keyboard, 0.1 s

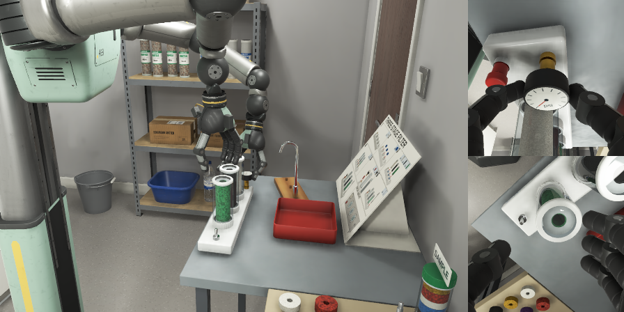R -41 354 925, 3 100 3, 72 -4 70, 65, tips 0 -42 145, 23 40 147, 0 40 146, -23 40 147. L 44 496 1177, -15 94 -32, 91 0 -42, 33, tips 0 27 144, 23 -94 137, 0 -24 146, -23 -94 137. Base. Camera 1429, 0 34 94, 100 0 0

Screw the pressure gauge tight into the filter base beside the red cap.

R> x1 L> e12 x15
